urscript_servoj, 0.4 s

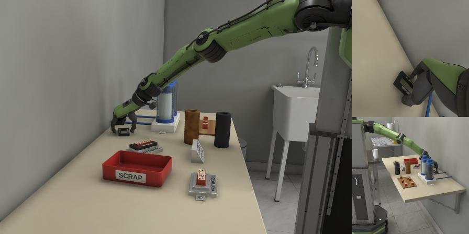R joints -55 63 29 13 99, -56 -823 15, -28 -20 -94, 56 -83 1, 36, tips 15 12 124, 15 82 126, 6 44 74, -10 40 66. Torso joints 783. Base. Camera 976 -188 376, -90 -36 -24, -37 93 4
servoj([-0.9591, 1.0994, 0.5139, 0.2247, 1.7216])
rq_move(158)
set_thumb([0.015, 0.012, 0.124])
set_index([0.015, 0.082, 0.126])
set_middle([0.006, 0.044, 0.074])
set_ring([-0.010, 0.040, 0.066])
set_torso([0.783])
set_base([0.000, 0.000, 0.0000])

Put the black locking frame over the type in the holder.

servoj([-0.9517, 1.0961, 0.5065, 0.2304, 1.7163])
rq_move(183)
set_thumb([0.015, 0.018, 0.124])
set_index([0.015, 0.075, 0.126])
set_middle([0.006, 0.044, 0.073])
set_base([0.000, 0.000, -0.0002])
